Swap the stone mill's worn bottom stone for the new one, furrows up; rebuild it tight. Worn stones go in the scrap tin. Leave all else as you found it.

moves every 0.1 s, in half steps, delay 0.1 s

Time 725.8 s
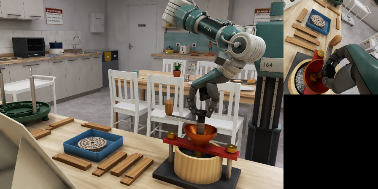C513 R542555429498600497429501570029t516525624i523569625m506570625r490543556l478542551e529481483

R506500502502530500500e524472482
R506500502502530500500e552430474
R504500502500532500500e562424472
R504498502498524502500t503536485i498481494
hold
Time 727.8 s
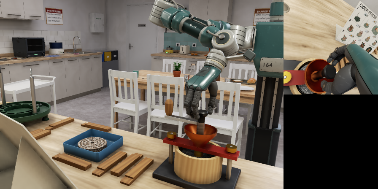C513 R542555429503600499423502436046t516516624i524577625m506577625r491539564l479540558e518479509

R502500500498396498500
R502500498498410498500r499501501
R504500498498418496500
R504498498498420496500r500501501
R502498500498424498500e494530514
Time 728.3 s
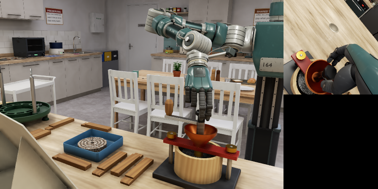C513 R542555429504600501496502400046t516516624i524577625m506577625r490540565l478539559e514486528

R502498500498426500500e492548502
R502498502498422500500e492562490
R502498502500412498500e494562474
R502498502500406498500
R504498500498396498500
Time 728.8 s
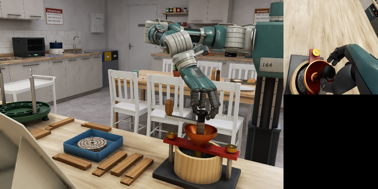C513 R541555429502600504561502420046t516516624i524577625m506577625r490540566l478539559e512498526

R504496500498384498500
R504498500498376498500e521510394
R502498500498374500500
R502498500498374500500
R502498502500374500500e543496394
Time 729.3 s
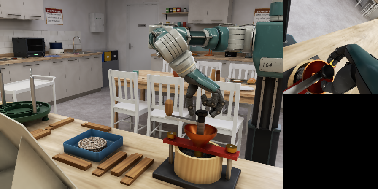C513 R542555429499600503599501510046t516516624i524577625m506577625r490540566l478539559e516502504

R502498502500374500500e545482408
R502498502500374502500e546450422
R500498504500374502500e546434432
R498496504500376502500e540430454
R498498504500410502500e528450472
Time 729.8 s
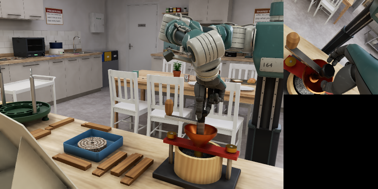C513 R542555429498600500536501593046t516516624i524577625m506577625r490540566l478539559e526495484

R500498502500456502500
hold
hold
hold
hold
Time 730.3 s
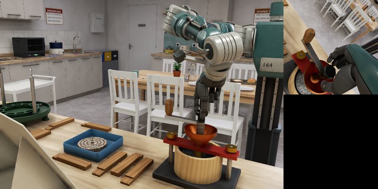C513 R541555429497600499507501600046t516516624i524577625m506577625r490540566l478539559e529488480

Rt499504500i500496500m500496500
R504500502500502500500t499509500i500491500m500490500
R502500502500504500500t500504500i499498500m500498500
R502500502500514500500t502519496i499492498m500492497r500500498l501500498
R504498500500552502500t503533489i498485496m500485494r500500497
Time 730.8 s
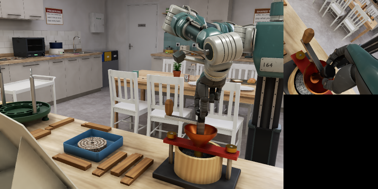C513 R541555429497600499509501600035t515522624i524572625m506573626r490540566l478539559e529488480

R504498500500594502500t505543481i498478494m499478491l501500497e484514518
R504498502500618502500t505540482r500500497
R506498502500624502500t505541481i497477493m499476491r500500497l500500498e464512556
R508498502500626502500t505541480l500500498e460504570
R508498500500626502500r500500497l500500498e458502586
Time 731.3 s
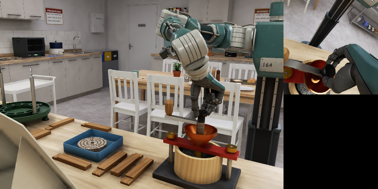C513 R541555429497600502582501557029t516526624i525569625m505571625r491540561l479540556e524491488

R508500500500624502500t504540482i496480494m500479492l500501498e459500598
R508500498500624500500t503536485i497483495m500482493r500501497l500501498e465496604
R508502498500624502500t502533487i497485495m500484494l500501498e473488606
R508502498500622502500t502529489i498487496m500486495l500501498e481486602
R508502498500610502500t501526491i498489497m500488496r499501498e492478584
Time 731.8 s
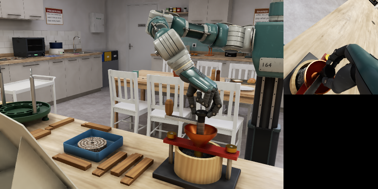C513 R541555429500600504589502454029t515524624i524568625m506570625r491541558l479541552e515489512

R506502498500598502500t502525492i498491498m500489497l500501499e500470562
R506504498500586502500t503527492i498491498r499501499
R506504498500576502500t504534488i498488497m499486495r500502499e512452522
R504504500500566502500t505537485i498487496m499485494
R504504500502562502500t506538485i498487496e510466504
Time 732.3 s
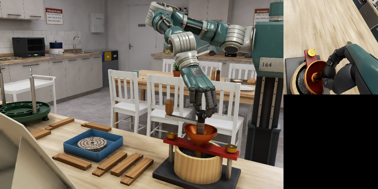C513 R542555429504600502530500405030t513523624i524567625m506569625r490543556l478542551e515480526

R504504500502562504500t507539485i498486496m500484494e500498504
R504504500502566504500t507540484e492526500
R502504500502572504500t508539484e488542494
R502504500502576504500t508536486i498487496m499484494e488548480
R502504500502590506500t508534487m499484494e490550458
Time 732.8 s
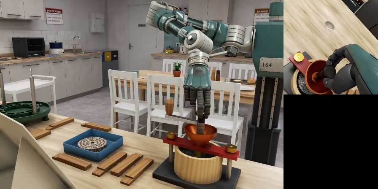C513 R542555429505600500473501404029t513524624i524567625m507570625r490543556l478542551e515480526

R502504500502608506500
R500502500502622504500
R502502500502626504500
R502502500504628504500e539488382
R502500502504626504500e545490390
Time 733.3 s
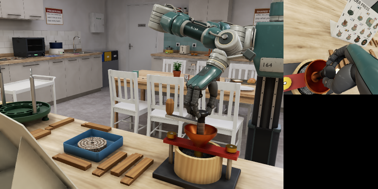C513 R542555429503600496405502468029t515525624i524568625m506570625r490543556l478542551e517485507

R502500502504626504500e545496404
R504500502504624504500e546494416
R504498500504600504500e540488438
R506498500502566502500e530484460
R506498502502544502500
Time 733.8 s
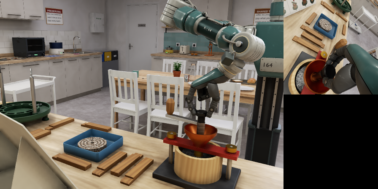C513 R542555428499600496421502561029t514525624i524569625m506571625r490543556l478542551e528482485

R506498502502536502500e516494480
R506498502502536500500e518488482
R508500502502534500500e540452474
R506500502502536500500e562426466
R506498502502528502500e558438470
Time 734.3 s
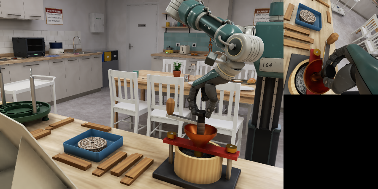C513 R542556429498600497443502582029t513525624i524569625m506571625r490543556l478542551e533476481

R506498502500516500500
hold
Rt509533487i497484495
Rt510532488i497485495
Rt505517496i498492498m499491498
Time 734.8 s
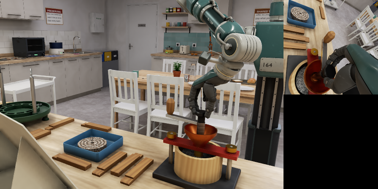C513 R542555428498600496452502588029t512525624i524569625m506571625r490543556l478542551e540468478

Rt499500500i500500501m500499500
Rt500499500i500501500m500501500
Rt500499500i500501500m500502500
Rt500499499i500502499m500502499
Rt499498500i500502500m500503500
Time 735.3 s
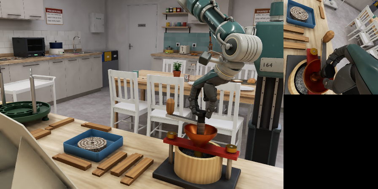C513 R542555429498600497452502588034t513523624i525571625m506573626r490543556l478542551e540468478

Rt501490500i499508500m500508500r500498504l501498502
Rt502491501i499510500m500506500l500499502
Ri499506500m500503500r500498507l501498506
Ri500501500l500500504
Rt501500500l500499502
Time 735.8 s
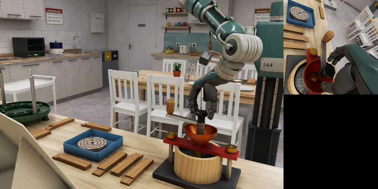C513 R542555429498600497452502588051t514514624i524581625m506580625r490541561l479540555e540468477

Ri500499500r500500502l500500502
Rr500500502
Rr500500502
Rr500500502l500500502
R502500502500478500500
R502500502500436500500e488494518
R502500504500404500500l501499500e464506538
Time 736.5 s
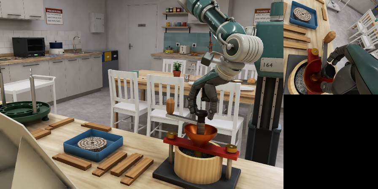C513 R542556428498600497443501582050t515514624i524579625m506579625r490541566l478540559e540468478

R504498504500392498500e442526556
R502500502500390498500e432542568
R502500500498390498500e434544576
R502500500498414500500e448540566
R504498500498456502500
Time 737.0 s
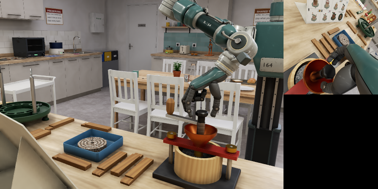C513 R542555429502600497400502503050t515514624i524579625m506579625r490541566l479539559e527473492

hold
hold
R504498500500500500500
hold
hold
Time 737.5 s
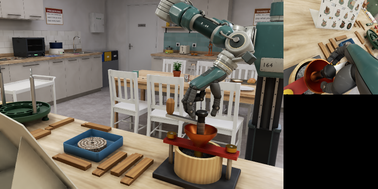C513 R542555429501600497400501492050t515514624i524579625m506579625r490541566l479539559e524476496

Rt500506500i500494500m500494500
Rt500511500i500489500m500489500
Rt500512500i500488500m500488500
Rt500504500i500498500m500498500
Rt502517496i499493498m500492497r500500498l500501499
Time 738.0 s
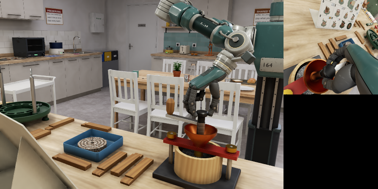C513 R542555429501600497400501492033t515522625i524570626m506571626r490541566l479539559e524476496

Rt504534487i498485495m499484493r500500497l500500497
Rt505543480i497479493m499479490
Rt505541481r500500497l501500497
Rt505539483i497479493m499478491r500500497
Rt505542480i497476492m499476490l501501498
Rt505541481i497477493m499477491r500500497l500500498
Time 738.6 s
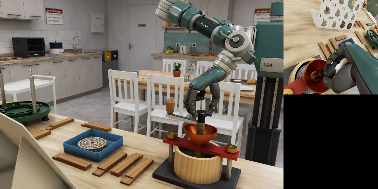C513 R542555429501600497400501492029t515526624i524569625m506570625r490540562l479539555e524476496

Rt505537484i497480494m500479492l500500498
Rt504534487i498482495m500482493r500500497l500500498
R502498502500524500500t503528490i498486496m501485495r500501497l500501498
R502498502500564500500t503525492i498487497m501487496
R504498500500596502500t503522493i498489497m500488496
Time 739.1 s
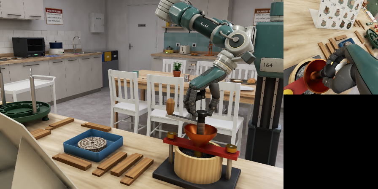C513 R542555429501600496400501496029t514525624i524569625m506570625r491541558l479540552e524476496

R504498502502610502500t507521494i498491498m499489496r499501499l500501499e530518436
R506498504502596502500t510519495i498493498m499489496
R506496506502568502500t513519495i498492498m499486495r499501499
R508498508502544500500t513524493i498490497m498483494r500502499l500501500
R510498508500536500500t514531489i497487496m498479492e512496484
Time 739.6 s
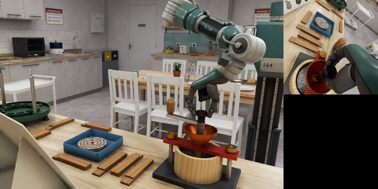C513 R541556428498600497425501566029t508525623i525567625m508572626r490542556l478541551e530480483

R510498506500534500500t515533488i497486496m498479492e524476480
R510500504502536500500i496485495e552434472
R508498504500536500500t516532488i496486495m498481492e564426468
R506496504500528500500t517531489i496487496m498482493e546450478
Rt518529490i496488496
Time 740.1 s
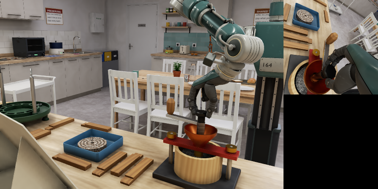C513 R542556428497600497447501585028t507526623i526567625m508571626r490543556l478542551e539469478

Rt519527491i496489496m498483493
Rt520525492i496490497m498484494
Rt515521495i497492498m498487496
Rt507509498i499496499m499494498
Rt499500500i500499500m501500500
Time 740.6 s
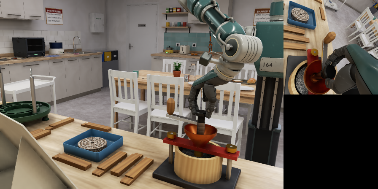C513 R542556428497600497451501587029t508525623i525567625m507571626r490543556l478542551e541467477

Rt499499500i500501500m501501500
Rt500499500i500501500m500502500
Rt501499500i500502500m500503500
Rt501496500i500504500m500505500
R504500500t504491500i499510499m500509499r500499502l500500503
